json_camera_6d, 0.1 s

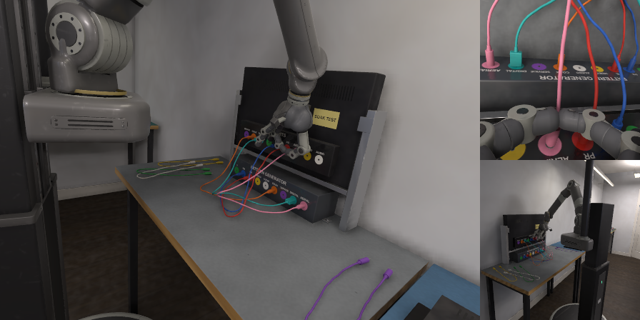R 146 -24 836, -9 80 60, -65 -50 57, 0, tips 0 -12 159, 30 95 177, 0 6 162, -30 95 176. Base. Camera 391, 11 -95 -28
{"arm": {"position": [0.146, -0.024, 0.836], "rotation": [-0.756, 0.336, -0.562, -0.649, -0.501, 0.573], "gripper": 0.000, "thumb": [0.000, -0.012, 0.159], "index": [0.030, 0.095, 0.177], "middle": [0.000, 0.006, 0.162], "ring": [-0.030, 0.095, 0.176]}, "base": [0.000, 0.000, 0.000]}

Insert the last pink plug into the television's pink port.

{"arm": {"position": [0.151, -0.026, 0.840], "rotation": [-0.754, 0.341, -0.561, -0.651, -0.499, 0.572], "gripper": 0.000, "thumb": [0.000, 0.011, 0.142], "index": [0.030, 0.095, 0.177], "middle": [0.000, -0.029, 0.131], "ring": [-0.030, 0.095, 0.176]}, "base": [0.000, 0.000, 0.000]}
